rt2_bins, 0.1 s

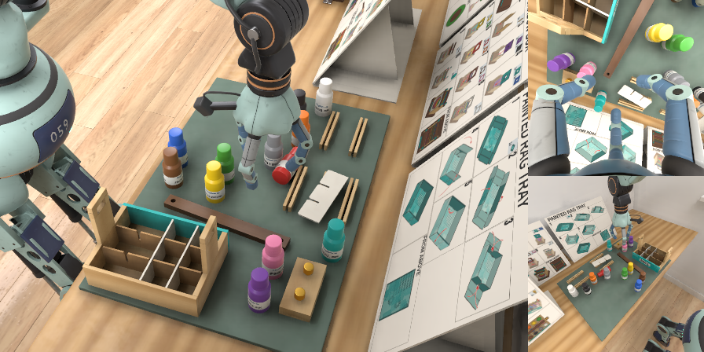R 519 -138 178, -1 -2 -100, 18 98 -3, 67, tips 0 -42 147, 36 21 147, -35 20 146. Base. Camera 676 -772 821, -17 68 -72, 97 26 2

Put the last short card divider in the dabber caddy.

0 140 142 127 129 127 114 134 128 128 128 128 128 128 128 128 128 128 128 128
